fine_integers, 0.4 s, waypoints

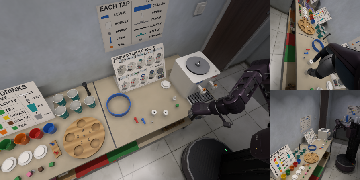R 494 75 303, 0 0 -100, 97 23 0, 12, tips 12 22 105, 13 56 105, 6 37 63, -8 34 56, -18 33 50. Base. Camera 652 459 988, 23 -48 -85, -89 -46 2
49374,7542,30310,19417,24666,9,1175,1237,2221,10471,1284,5636,10542,554,3678,6275,-840,3389,5595,-1821,3277,4997,0,0,0

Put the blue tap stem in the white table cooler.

49397,7465,30300,19421,24668,10,1187,1221,2231,10502,1254,5671,10565,552,3676,6282,-841,3392,5610,-1803,3277,4999,7617,9983,-284
